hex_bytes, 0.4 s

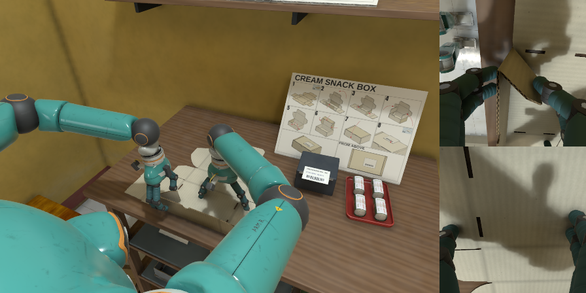R -14 660 617, 0 100 0, -91 0 43, 126, tips 0 -76 145, 12 74 147, -12 74 147. L -182 624 587, 9 99 -5, 43 1 90, 41, tips 0 34 146, 12 -24 147, -12 -25 147. Base. Camera 676, -2 59 80, 100 4 0

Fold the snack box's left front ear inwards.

80080080080080080012080080E7FF8008008008008008007A67DC800800800800E9E8006DE7A38008597CD8008527CE800800800
